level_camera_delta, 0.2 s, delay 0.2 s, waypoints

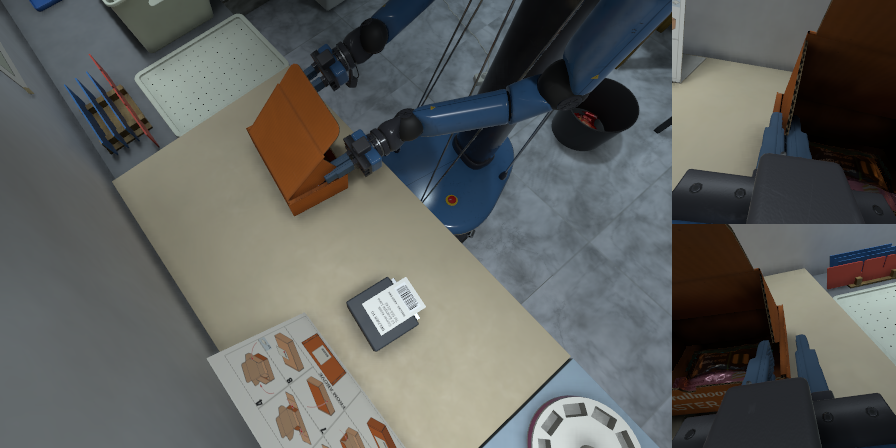R -133 736 614, -84 27 -47, -50 -5 87, 26. L -57 757 386, -86 12 -50, -51 -3 86, 6. Base. Camera 1617, -5 94 33, 100 5 0

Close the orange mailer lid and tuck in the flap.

R494483515516496495500 L499500500501499499494 B500500500
